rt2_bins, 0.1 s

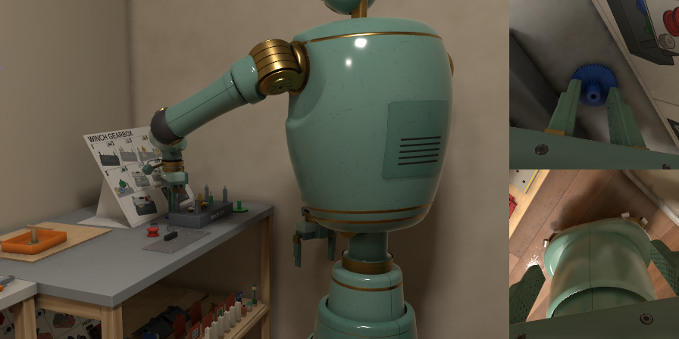R 283 -39 683, 0 0 -100, 0 -100 0, 110. L 540 313 827, 0 0 -100, 100 -7 0, 28. Base. Camera -1004 871 1202, 87 -47 -15, -48 -88 0

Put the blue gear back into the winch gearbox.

0 128 128 128 128 128 128 0 128 128 128 128 128 128 255 128 128 128
